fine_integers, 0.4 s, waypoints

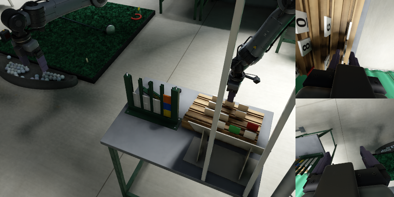R 501 -405 357, 0 0 -100, 0 -100 0, 94. L 94 368 83, 0 0 -100, -100 5 0, 32. Base. Camera 1054 428 1022, -61 -34 -72, -43 90 -6
50112,-40465,35707,-31415,-1,-2,9400,9389,36756,8275,-21650,22752,34,3187,0,0,0

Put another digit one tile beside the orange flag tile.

50129,-40475,35719,-31418,-7,-6,9400,9277,36731,5335,-21653,22750,34,0,-14,3,0
